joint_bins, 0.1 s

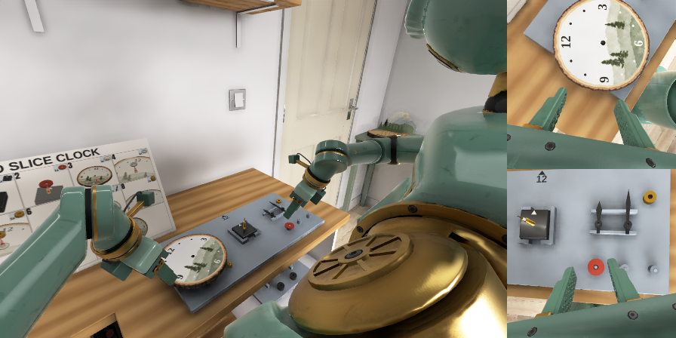R joints 76 44 -79 132 -164 107 36, 446 -133 88, 40 11 -91, 25 -97 -1, 44. L joints 57 64 -48 115 -122 91 -53, 471 261 97, 15 -38 -91, -93 -37 0, 66. Torso joints 269. Base. Camera 85 354 483, 68 -61 -41, -66 -75 3

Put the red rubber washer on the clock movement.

128 129 127 129 127 127 129 102 127 128 128 129 128 127 129 152 127 128 128 128
